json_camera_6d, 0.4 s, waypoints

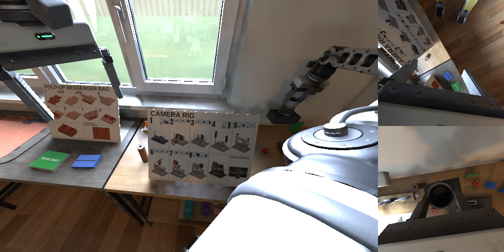R 496 -123 604, -1 53 85, 100 2 0, 57. L -202 -49 248, 0 75 66, -76 43 -49, 110. Base. Head -40 41. Camera 537, 0 -75 -66
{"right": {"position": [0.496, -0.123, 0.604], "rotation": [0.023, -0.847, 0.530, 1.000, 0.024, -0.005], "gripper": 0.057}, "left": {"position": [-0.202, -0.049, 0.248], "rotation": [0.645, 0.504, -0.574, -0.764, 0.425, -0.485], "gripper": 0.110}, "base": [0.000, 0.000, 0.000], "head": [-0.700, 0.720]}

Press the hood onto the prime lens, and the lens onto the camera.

{"right": {"position": [0.492, -0.162, 0.503], "rotation": [0.420, -0.752, 0.508, 0.904, 0.299, -0.306], "gripper": 0.048}, "left": {"position": [-0.203, -0.048, 0.247], "rotation": [0.645, 0.504, -0.574, -0.764, 0.426, -0.484], "gripper": 0.110}, "base": [0.000, 0.000, 0.000], "head": [-0.700, 0.720]}
